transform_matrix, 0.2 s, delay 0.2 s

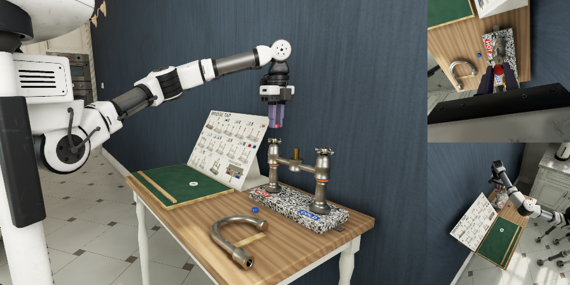R 784 -283 259, -1 1 -100, 92 -38 -1, 21. Base. Camera -14 -577 372, 81 55 -20, 56 -83 -1
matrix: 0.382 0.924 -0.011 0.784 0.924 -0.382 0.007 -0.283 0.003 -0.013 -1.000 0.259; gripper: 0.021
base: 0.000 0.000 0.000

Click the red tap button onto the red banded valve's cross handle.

matrix: 0.381 0.924 -0.002 0.784 0.924 -0.381 0.011 -0.281 0.009 -0.006 -1.000 0.239; gripper: 0.000
